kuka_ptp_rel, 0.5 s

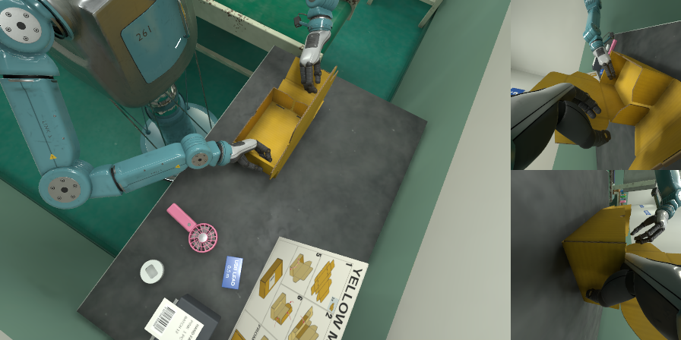R joints 44 43 -64 106 27 -32 -28, 535 -113 831, 70 -4 -71, 12 99 6, 6, tips 17 42 124, 21 62 124, 4 64 125. L joints 42 42 -33 100 84 -54 -69, 550 161 931, 51 -21 -83, -1 97 -25, 36, tips 15 -21 124, 21 -72 125, 5 -72 125. Torso joints 294. Base. Camera 634 -367 1581, -14 30 -94, 86 51 4

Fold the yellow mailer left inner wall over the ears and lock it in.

R: PTP_REL {A1 0.02, A2 0.04, A3 0.02, A4 0.07, A5 0.02, A6 -0.04, A7 0.01}
R: GRIP(0.0)
L: PTP_REL {A1 6.48, A2 -0.52, A3 7.66, A4 -32.63, A5 25.32, A6 -24.15, A7 -20.52}
L: GRIP(36.3)
